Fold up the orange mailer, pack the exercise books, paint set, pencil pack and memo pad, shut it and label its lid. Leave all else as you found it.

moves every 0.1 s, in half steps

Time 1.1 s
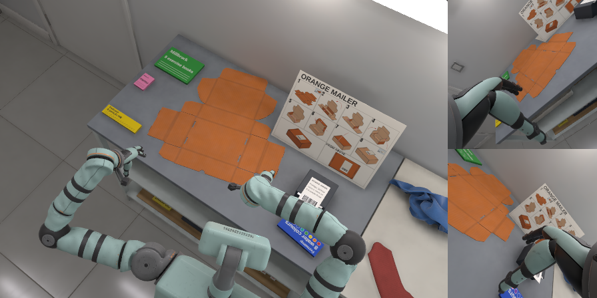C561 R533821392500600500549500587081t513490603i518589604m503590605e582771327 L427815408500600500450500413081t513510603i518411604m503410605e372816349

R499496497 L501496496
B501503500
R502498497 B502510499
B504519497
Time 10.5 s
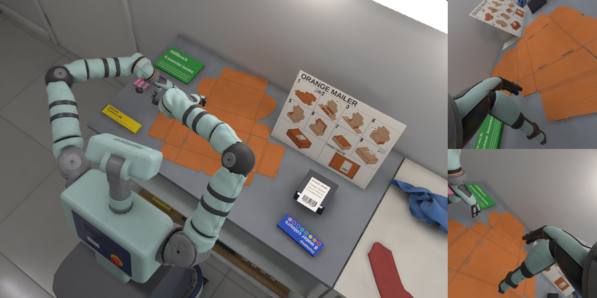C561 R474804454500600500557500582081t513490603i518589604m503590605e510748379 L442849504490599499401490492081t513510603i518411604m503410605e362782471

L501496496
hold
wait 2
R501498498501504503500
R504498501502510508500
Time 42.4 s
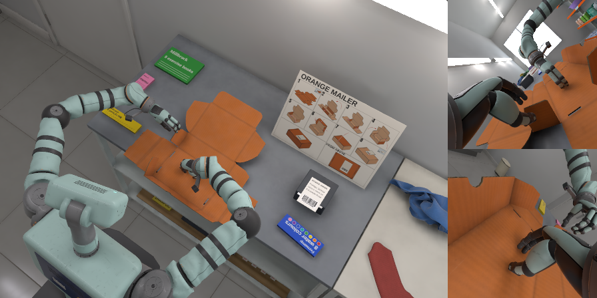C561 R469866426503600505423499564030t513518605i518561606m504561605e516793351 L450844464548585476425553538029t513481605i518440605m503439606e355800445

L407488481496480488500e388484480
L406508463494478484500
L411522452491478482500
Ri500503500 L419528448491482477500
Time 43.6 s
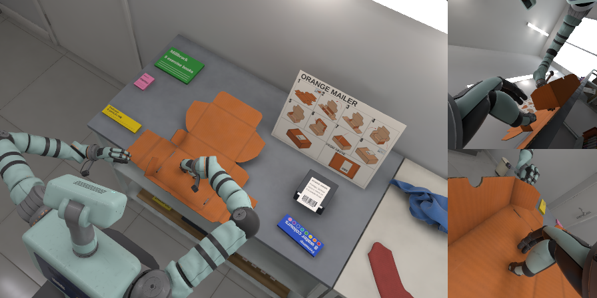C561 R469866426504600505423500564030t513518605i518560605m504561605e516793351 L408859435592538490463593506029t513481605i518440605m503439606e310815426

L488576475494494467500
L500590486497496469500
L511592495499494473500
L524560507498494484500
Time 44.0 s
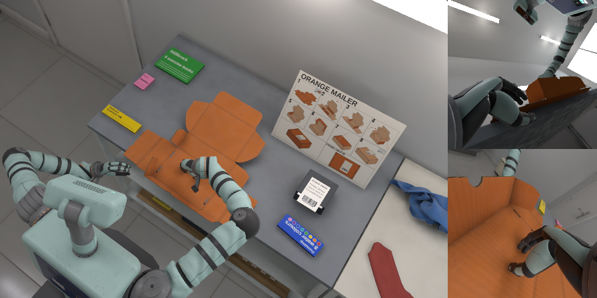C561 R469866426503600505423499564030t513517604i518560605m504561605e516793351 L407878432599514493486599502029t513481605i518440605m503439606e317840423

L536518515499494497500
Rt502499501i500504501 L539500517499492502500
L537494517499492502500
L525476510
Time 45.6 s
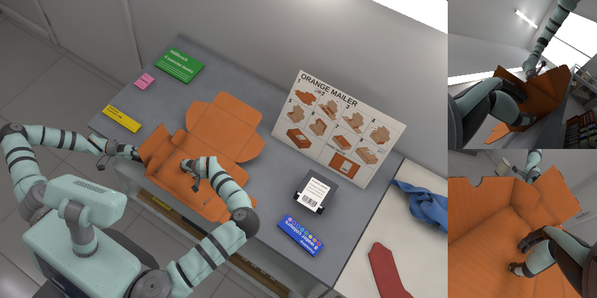C561 R469866426503600505423499564030t513518604i518561605m504561605e516793351 L427858437579559484443581512029t513481605i518440605m504439605e321812434

Rt502499501 L525478505507520526500i500497500
L528480509506522523500
L528484512507524522500m499500500
Ri500504501 L527486513507526519500i501498501
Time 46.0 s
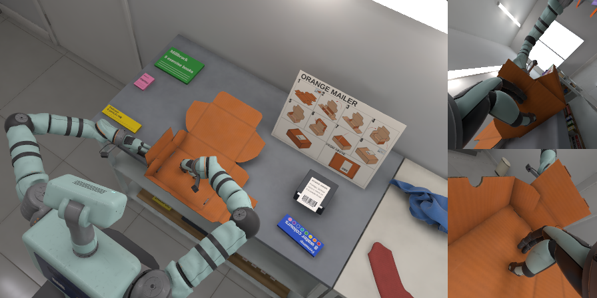C561 R469866426504600505423500564030t513518604i518561605m504561605e516793351 L432855439564573476432568527030t513481605i518439605m504439605e330803439

L527488513508524517500
Rt502498501 L517492507504514512500
hold
hold
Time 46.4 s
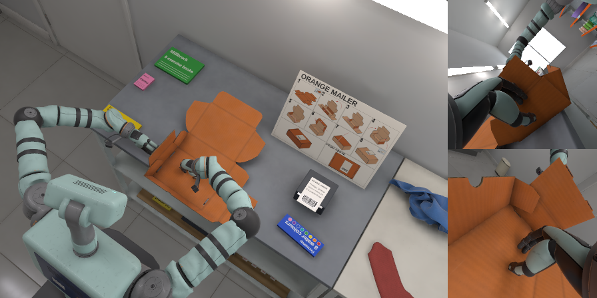C561 R469866426504600505423500564030t513518605i518561605m504561605e516793351 L435854441555579471430562536030t513481605i518438606m503440605e337799442

Li499500500
L497498501501498498500m500499501
L476494508497490491500
L450490517492478483500i500501500
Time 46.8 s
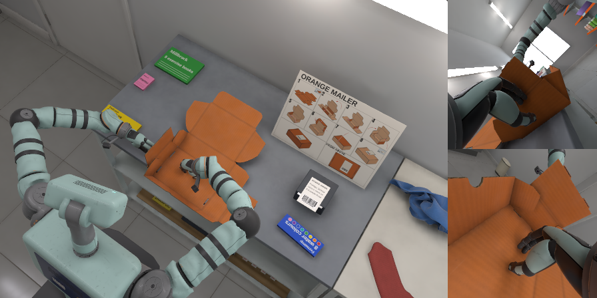C561 R469866426504600505423500564029t513519605i518561605m504561605e516793351 L431853442560575473431566531030t513481605i517438606m503440606e333800440

L434488526492474480500
Rt502497500i501503501 L428486531493476481500
L423480540496482485500
L420474547497492493500m500500499
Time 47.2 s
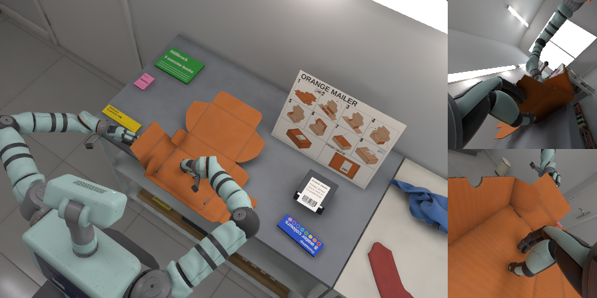C561 R469866426503600505423499564030t513518605i518560605m504561605e516793351 L415849451573566481436575517030t513481605i518439606m503439606e319799433

L435462546501500503500
L458448537504506512500
Ri500504501 L491442520505510521500
L521442505508514527500
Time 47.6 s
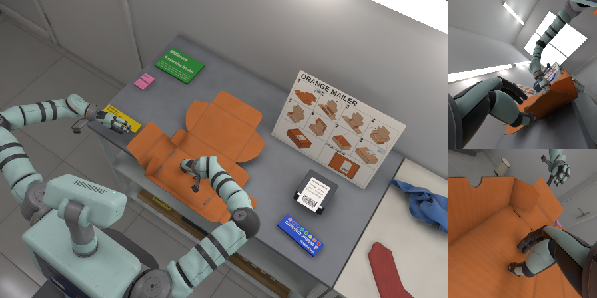C561 R469866426503600505423499564030t513518604i518560606m504561605e516793351 L408838457564575480429567524030t513481605i518439606m503439605e315793429

L542448495510514531500
L556460485512512532500e537476520
L569480472515510532500e550478526
Ri501505501 L583496462518510531500e561482531
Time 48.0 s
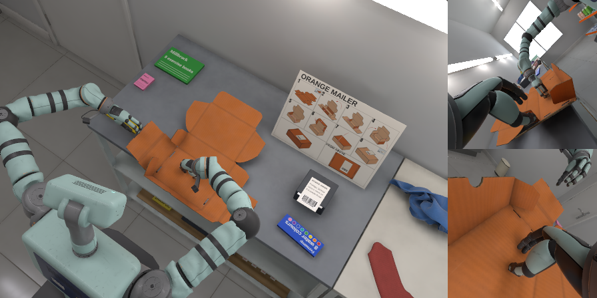C561 R469866426503600505423499564030t513518604i518560606m504561605e516793351 L421833453541590484418544537030t513481605i518439606m503439605e323787433

L588502458519508529500e573480532
R504508493t502499501 L590504457517508528500e585468528
R514474486498502499500 L589506454517508528500
R527434475i500504500 L591504455519506529500
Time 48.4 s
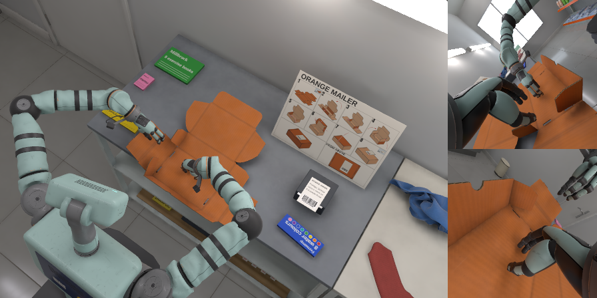C561 R471862424503600505424499564033t514517605i518565606m504561605e518792349 L440835444519598494414519546030t513481605i518439606m503439605e341781440

R533416455500502500500t499501500i500498499 L588506451520506528500
R536424435i499496499 L585514449518506524500
R540432426t498501499 L577536450510504517500
R541440421 L567560454504502508500
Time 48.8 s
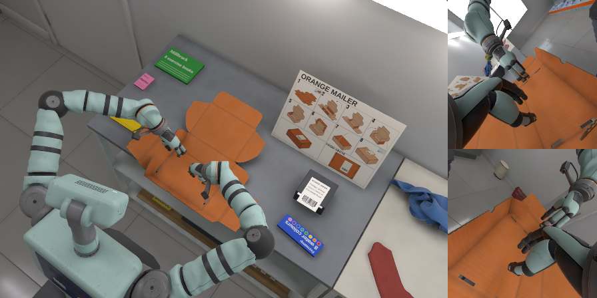C561 R480846410503600506424499565031t513518605i518561605m504561605e524781333 L458841434503600504414500551030t513481605i518439606m503439605e366774440

R537452416502498504500i500499500 L558574457
R530464409509498508500 L551580460
R520482402517498514500 L542588466
R512498397523496520500 L530588474
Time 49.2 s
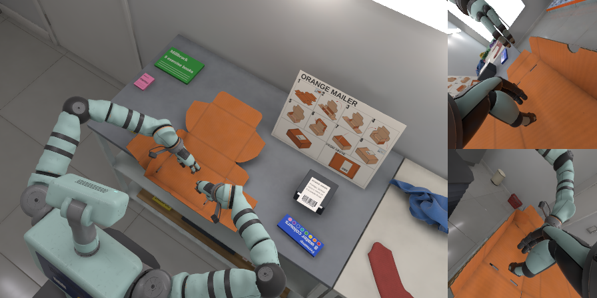C561 R486841391495599516424486563030t512518604i518561605m504561605e530781308 L469860427502600505414499551030t513481605i518439606m503439605e382782440

R509504397526494522500 L513562485
R508506399526494522500 L502532494
R505510400525494524500 L496518499
R504518408526496522500 L494516501500500500500
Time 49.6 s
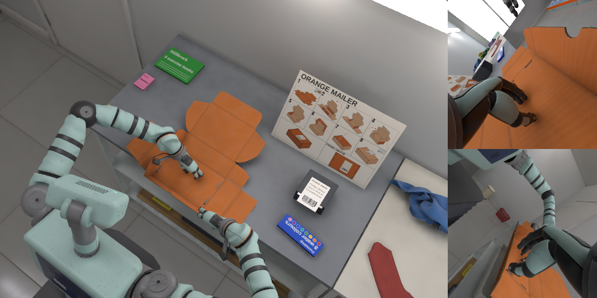C561 R487843369478591535426461555030t512518604i518561605m504561605e527786278 L471866425503600505414500551029t513481605i518439606m503439605e386787440

R502548443522496517500 L494518501t500501499
R501582481515496513500
R499598504510498509500 Li501500500
R495592511508498506500
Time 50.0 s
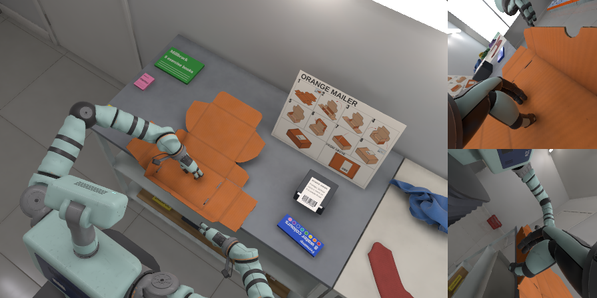C561 R487861365469583546429447548030t512518604i518561605m504561605e527792277 L471866425504600504414501551030t513482604i518440605m503439605e386788440

R494556508e515536532
hold
Lt500495500i500502500m500501500
Lt501491499i500505499m500503499
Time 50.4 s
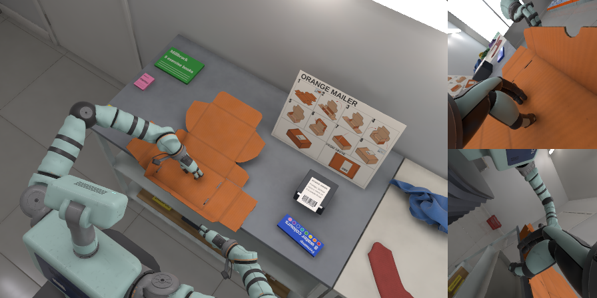C561 R486865366468583546429447547030t512518604i518561605m504561605e529797280 L471866425504600505414501551030t513482604i518439605m503440605e386788440

R500498500 Lt501488498i500507499m500504499
Lt501490498
R505492511 Lt501492499i500507499m500501500
R513480528 Lt499508502i500499501m500497501
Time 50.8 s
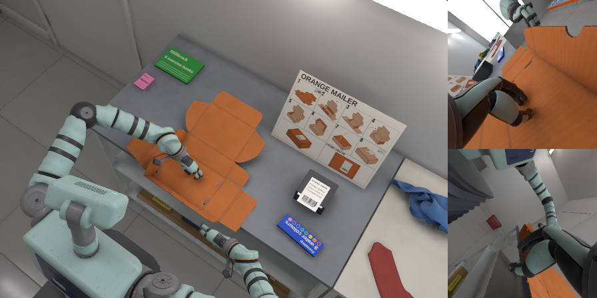C561 R488864367468583546429447547030t512518604i518561605m504561605e530797281 L471866425504600504414501551018t514473603i518441604m503443604e387788440

R519474539498500499500 Li500498501
R523472542494500498500 Lt499510502i500497502
R519476539491500496500 Lt499510501
R509486526493500496500 Lt499511501
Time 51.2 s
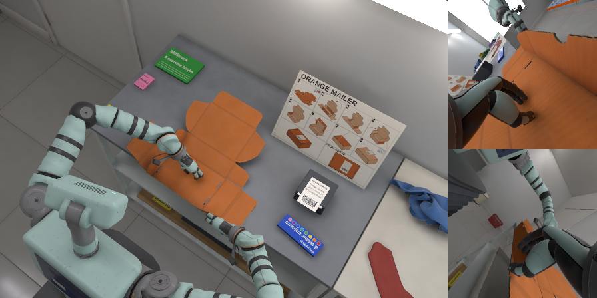C561 R492860375470585542428451549030t512518604i518561605m504560605e531795286 L471866425504600504414501551027t512479604i517440605m503440605e386788440

Rm500501500 Lt500510501
R499496502 Li501497501
hold
R499498502 L499498502500500500500
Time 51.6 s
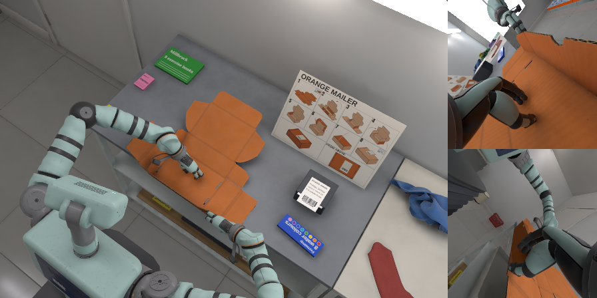C561 R493859376470586542428451549030t512518604i518561605m504560605e531795287 L471866425504600504414501551031t512484604i518440605m503440605e386788440

Rm499501500
Lt500500501
Lt500497500i500499500
Rm500501500 L495500497t500496500
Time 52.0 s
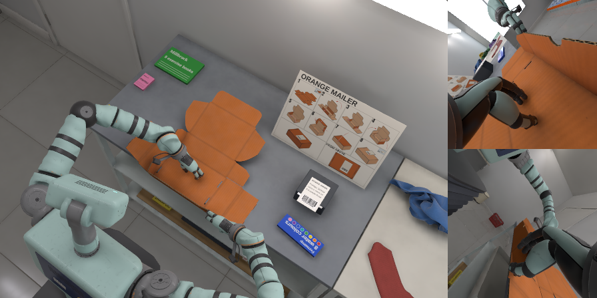C561 R493860376470586542428451549030t512518604i518561605m503561605e531795287 L471866425504600504414501551034t512486605i518438606m503440605e386787440

Rm500501500 Lt500495499
Li500501499
Lt501496499
R499490516494500498500 L493508500t500499500i500501500
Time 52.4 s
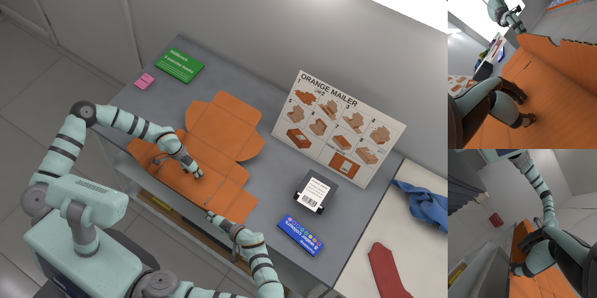C561 R493859376470586541428451549030t512518604i518561605m503561605e531795287 L471866425504600504414501551030t512482604i518439605m503440605e386787440

R501482534484500494500 L487518501499500502500i500501500
R503480543481498492500 L487520501
R502480547483498493500
R491480549481500492500 L492520502501500503500t502502501i501503500
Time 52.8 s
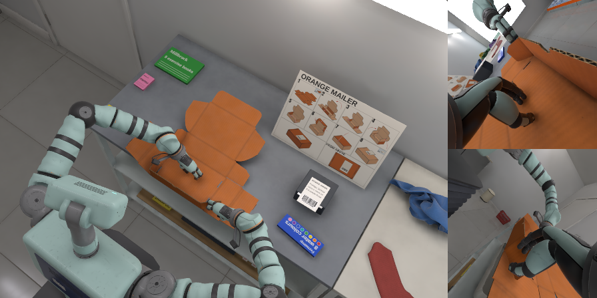C561 R493856385474592529425462554030t512518604i518561605m503560605e532791297 L470866425504600504414501551029t511480604i517437605m503440605e386788440

R479482549480500491500 Lt503503501i501504500
R469490546477500492500m500502501 Lt503504501i501505500
R460498541475498495500
R456504533475498495500m500502501 Lt503505501i501506500
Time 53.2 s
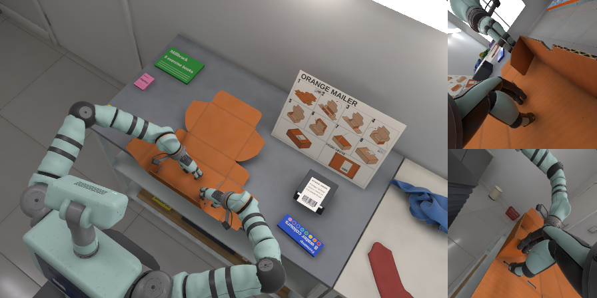C561 R487855394479597511423476559030t512518604i518559605m503561606e531785313 L470866425504600504414501551029t512480604i517437605m503440605e386787440

R452512525475498495500
R450514517475498495500i500502500m500499499 Lt504505501i501507500
R453516509476498493500 Lt504506501
R466510504483498496500 Li501507500
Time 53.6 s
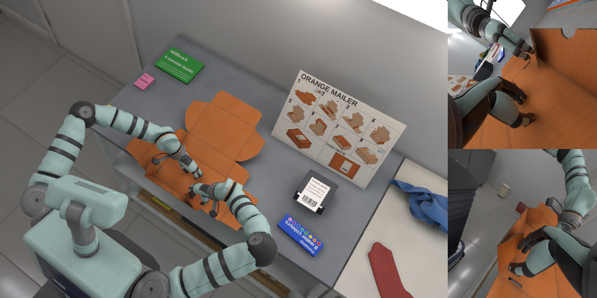C561 R477859396483598492421491561030t512518604i517560605m503561605e526780328 L470866425504600504414501551029t512480604i518437605m503440605e386788440

Ri500502500 Lt504506501i501508500
R497498501
Ri501502500 Lt503507501
R517490497511502502500 Lt503506501i500508499
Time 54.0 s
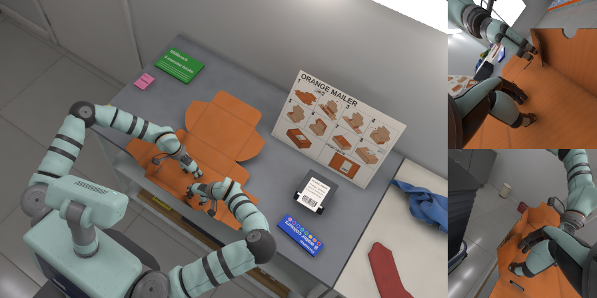C561 R477859396482598492421491561031t512518604i518562605m503560605e525780330 L471866425504600504414502551030t513482604i518438606m503440605e386788440

R542480492524504504500 Li500508499
R553478483531504504500
R553482475531502504500i500499500
R548490465530502506500 Li500509498
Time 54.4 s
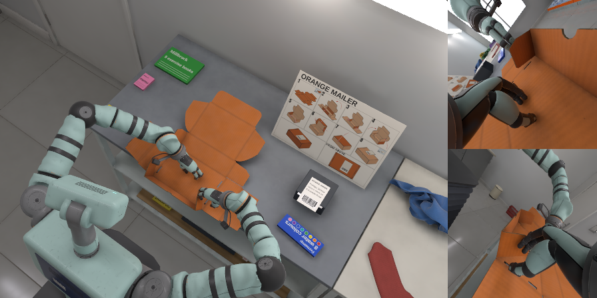C561 R488855392479597516423474559031t512518604i518562605m503560605e530785313 L471866425504600504414501551030t513482605i518438606m503440605e386788440

R543498457529502507500
R528500469518500505500
R509500490
Li500501500
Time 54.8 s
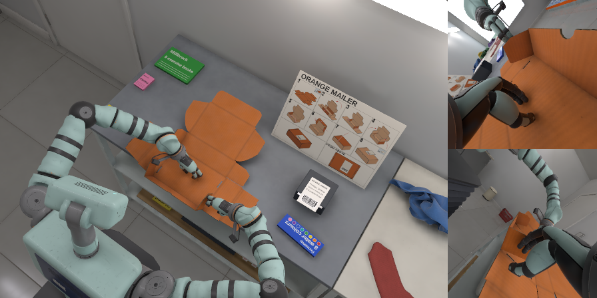C561 R494855387476593526424465555030t512518604i518561605m503560605e532790300 L470866425503600505414500551024t512480604i518447604m503440605e386787440

R498498503500500500500 Lt504508501i501498500
Lt504509502i501497501
Li500496501
R499498502 Lt504510502i500495501
R520498506501510506500 Li500494502
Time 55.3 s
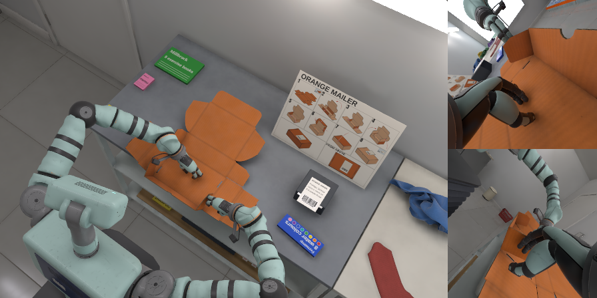C561 R494855387476593527424465555030t512518604i518561605m503560605e532790300 L470866425502600505414499551025t512480604i518445604m503439605e386787440

R544500513503522514500 Lt505511501i500493501
R558500515504528515500 Li500492501
R560500519506528516500 Lt505512501i500491501
R558502539507524514500 Lt505512502i500490502
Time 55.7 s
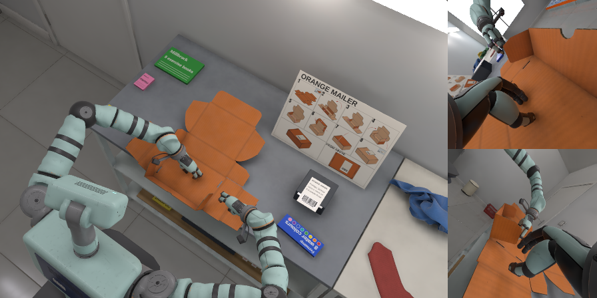C561 R505855390471589535441455567030t512518604i518561605m503560605e532794296 L470866425503600505414500551026t512480604i518444604m503440605e386787440

R557502562509520511500 Lt505513502
R551502578509514508500 Li500490502
R548504583510510507500 Li500490501
R545504583511510505500 Lt505514501i500490501
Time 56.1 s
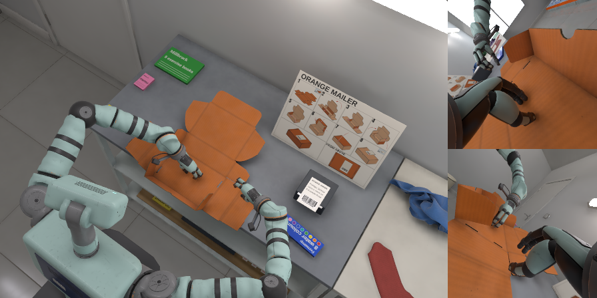C561 R518856406468584544452446569030t512518604i518561605m503560605e533802307 L470866425503600505414500551027t513480605i518441605m503440605e386787440

R543506582511510505500 Li500490501
R535524577509508504500 Lt505515501i500491501
R522548563506506502500
R505540542 Lt505515501i500491501
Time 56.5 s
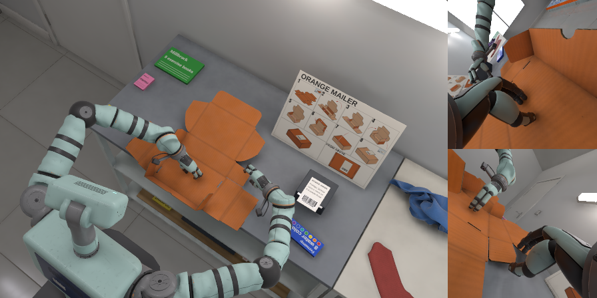C561 R526862422467580550458440568030t512518604i518561605m503560605e531813322 L470866425503600505414500551028t513480605i518439605m503440605e386787440

R489516524
R480502515e495500514 Lt505516500
R479496513e497496512
R477482506499492497500e498486513
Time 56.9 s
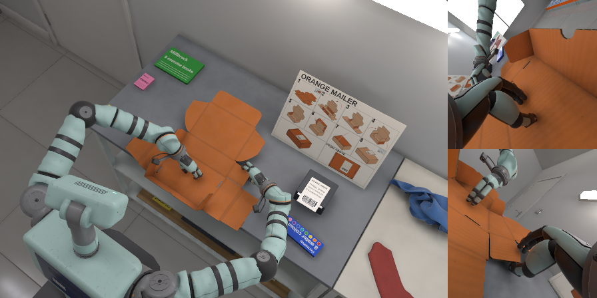C561 R523864426468580551458440568030t512518604i518561605m503560605e530814326 L470866425503600505414500551033t514485605i517439605m503440605e386787440

R472464498497480498500 Lt503512500
R467458495493472496500t501501500 Lt502508500
R462458499493470496500 Lt501506500i501492501
R457462503493472496500 Lt500505501
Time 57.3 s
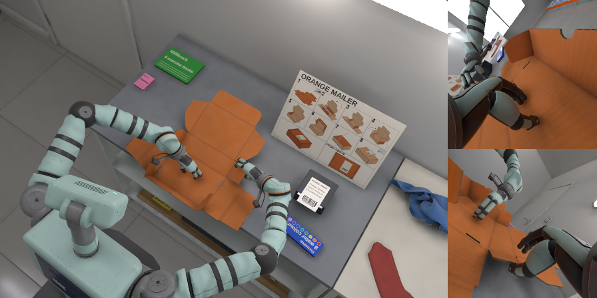C561 R516856425462583542444443561031t512517604i518561605m503560605e529807330 L470866425503600505414500551037t515488604i517439605m503440605e386787440

R454468508494474494500 Lt500504501
R452476511494482494500t502502500 Lt499503501
R448482513495490497500 Lt499502501i502493502
R447492515497496498500 Lt498501501i502494502
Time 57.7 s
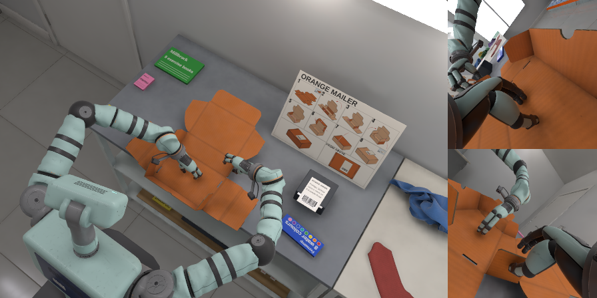C561 R506850427460586533434448555031t512517604i518561605m503560605e527802335 L470866426503600505414500551036t515487605i517438605m503440605e386787440

R450504517498500496500t502502500
R452512521496500495500t501502500 Lt497500500
R457520524 Lt496499500i502495500
R465528527497500498500 Lt496498499
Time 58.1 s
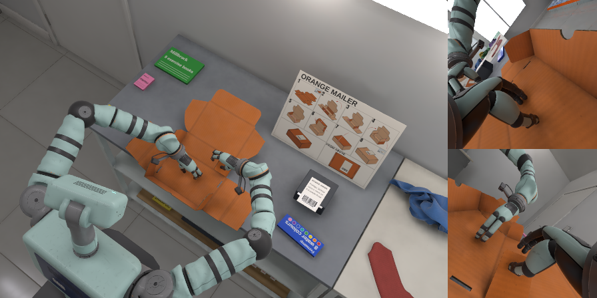C561 R495853431462587531432452555030t513518604i518561605m503560605e525802339 L470866426503600504414501551035t515486605i517438606m503440605e386787440

R472534527 Lt496497499
R482524519 Lt495497499
Lt495496500i502497501
Lt495495500
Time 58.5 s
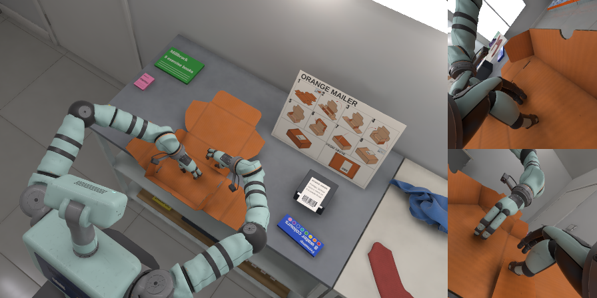C561 R491858435463588530432453556029t514519604i518561605m503560605e522805344 L470866426503600504414501551035t515486605i518437606m503440605e386787440

R501496498 Lt494495500i501498501
R518478483 Lt494494499i501499500
R543456464503500502500t499500500 Lt494493499
R566460460506500506500 Lt493493499i502500500
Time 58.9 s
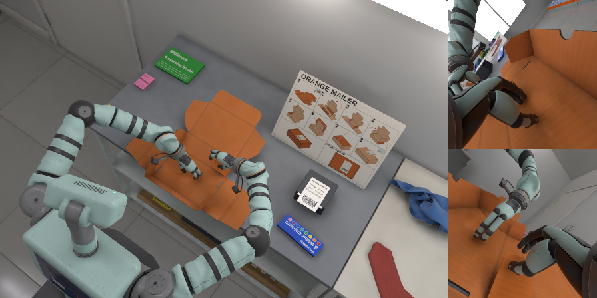C561 R496853431463588531432452556029t514519604i518561605m503560605e525802339 L469866426503600504414500550035t514485605i517436606m503440605e386787440

R578478466503500507500t499499500 Lt493492499i502501500
R556490482495498497500
R518496498487496484500 Lt494491498i502502500
R498498506484496477500
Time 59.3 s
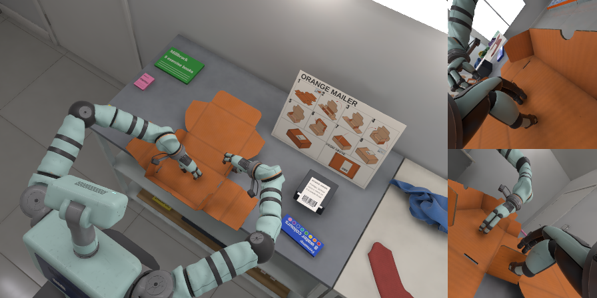C561 R507850427465590528430455556030t513519604i518561605m503560605e526800337 L470866426503600505414500550034t513485605i518437605m503440605e386787440

R494498508482496476500 Lt495490498i501502501
R494498508481494475500
R497498508481494475500 Lt500497500i500502501
R496498507482496476500 Lt504504501
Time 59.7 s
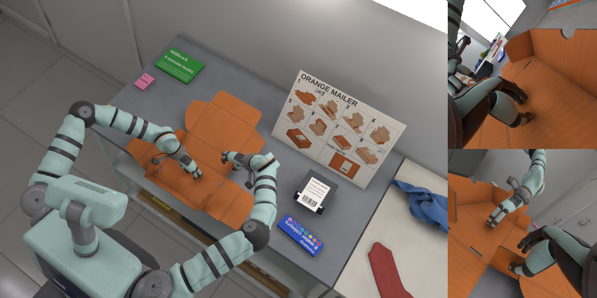C561 R507851428482597514422477558030t513518604i518561605m503560605e522792343 L470866425504600504414502551024t508475603i519439605m503440605e385788440

R496500507482496476500 Lt505506501i500501501
R496504507483496479500 Lt504506501
R496510507486496481500 Lt504506501i500501501
R497510505492498487500 Lt503506501
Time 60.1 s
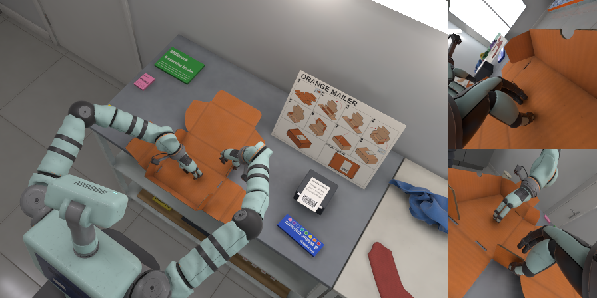C561 R507852429498600502418497557030t513518604i518561605m503560605e516788349 L470866425504600504414502551027t511479604i518439606m503440605e385788440

R497502501496500495500 Lt503506501
R500498500 Lt503506501i500501500
hold
Rt500501500i499499500m500499500 Lt503506501
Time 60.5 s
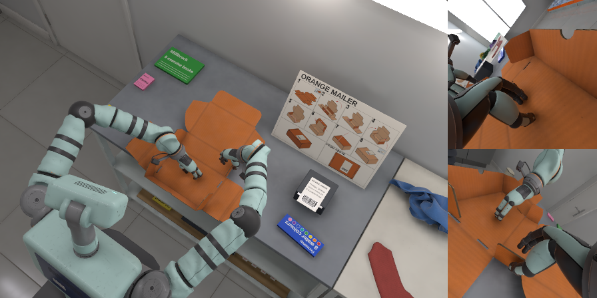C561 R507853429500600500418500557030t513518604i518561605m503560605e516787350 L470866425504600504414502551028t512480604i518439605m503440605e385788440

Rt500505500i499496500m500496500
Ri500496500
Rt500504500i500496500m500496500 Lt503507501i499501500
Rt500504500i500496500m500496500
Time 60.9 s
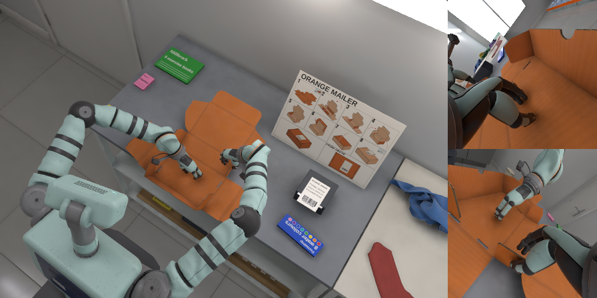C561 R507853429500600500418500557022t513523604i518557605m503557605e516787350 L470866425504600504414501551028t512481604i518440605m503440605e386788440

Rt500504500i500496500m500496500 Lt504507501
Rt500504500i500496500m500496500
Rt500504500i500496500m500496500 Lt504508502i500501501
Rt500504500i500495500m500496500
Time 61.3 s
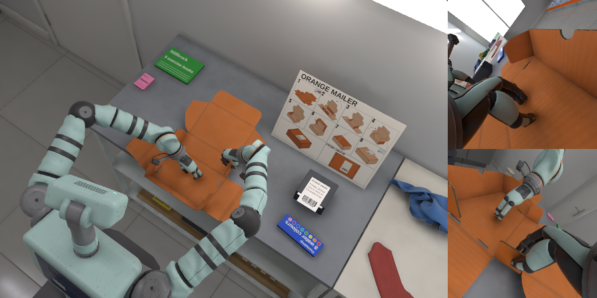C561 R507853429500600500418500557013t513527605i518553605m503552605e516787350 L470866425504600504414501551029t512481604i518440605m503440605e386787440

Rt500504500i500495500m500496500 Lt505508501
Rt500505500i500495500m500496500
Rt500505500i500495500m500496500 Lt505509501
Rt500505500i500495500m500496500 Li499500500
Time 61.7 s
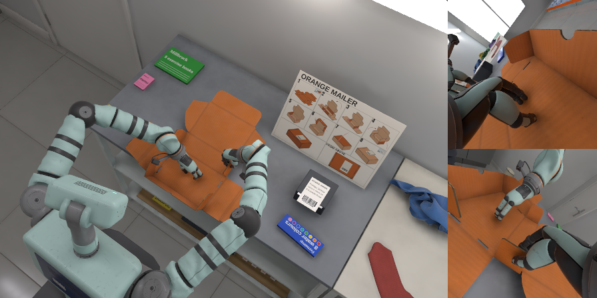C561 R507853429500600500418500557003t513532605i518547605m503547605e516787350 L470866425504600504414501551030t513482605i518440606m503440605e386787440

Rt500505500i500495500m500495500
Rt500504499i500497499m500499500
Rt501516493i499490495m500496497
Rt503527486i498483491m501493495 Li500499500
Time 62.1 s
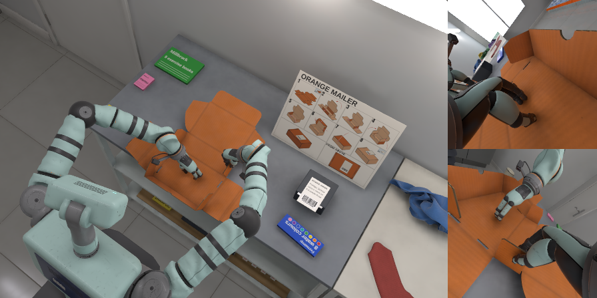C561 R507853429500600500418500557000t513533605i518544606m503545605e516787350 L470866425503600505414500551030t513482605i517440605m503440605e386787440

Rt504531482i498480488m501491494
hold
Rm500490495
Rt504529484i498479489
hold
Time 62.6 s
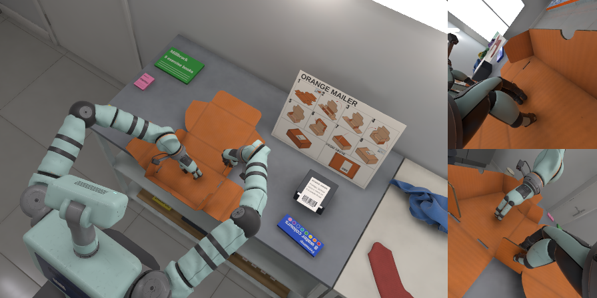C561 R507853429500600500418500557000t513535604i518544605m503545605e516787350 L470866425503600505414500551030t513482605i518439605m503440605e386787440

Lt503507500
hold
Li500500501
Lt503507501
R498498499
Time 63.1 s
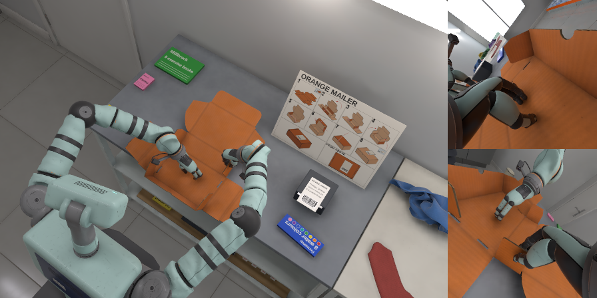C561 R507853429500600500418500557000t513535604i517544605m503545605e516787350 L470866425504600504414501551032t514484604i518439605m503440605e386787440

R491496489502500497500
R481492478506500494500 Lt502505501
R476494472508500496500 Lt501505501
R475498469508502496500
